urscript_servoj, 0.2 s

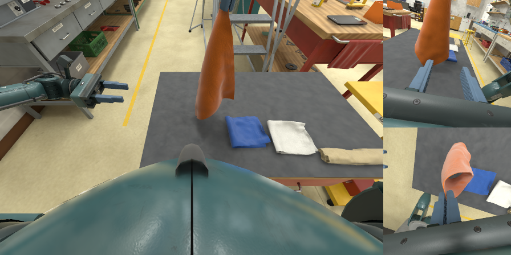R joints 125 19 -101 66 -52 98 21, 498 -77 1205, -2 16 -99, 48 -87 -15, 2. L joints 82 66 -106 85 1 70 -113, 458 224 993, 0 -100 -10, -100 0 0, 49. Torso joints 382. Base. Head 0 54. Camera 102 0 1299, 58 0 -81, 0 -100 0
servoj([2.1880, 0.3321, -1.7654, 1.1560, -0.9157, 1.7136, 0.3601]) # right
rq_move(251) # right
servoj([1.4349, 1.1556, -1.8463, 1.4857, 0.0213, 1.2142, -1.9641]) # left
rq_move(140) # left
set_torso([0.382])
set_base([0.000, 0.000, 0.0000])
set_head([0.0015, 0.9497])

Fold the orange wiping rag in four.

servoj([2.1964, 0.3289, -1.7803, 1.1529, -0.8900, 1.7090, 0.4979]) # right
rq_move(255) # right
set_base([0.000, 0.000, -0.0001])
